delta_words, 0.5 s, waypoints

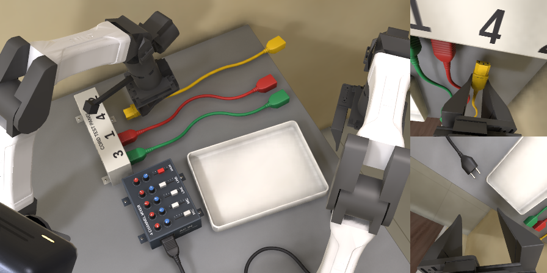R 264 1002 541, -2 100 0, -95 -2 31, 75. L -174 1089 706, 15 99 8, -40 -2 91, 25. Camera 1120, -3 87 50, 100 3 0

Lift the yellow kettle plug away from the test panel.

R right 0 L right 35 up 128 away 17 tipaway 3 ccw 1 tipright 7 close 10
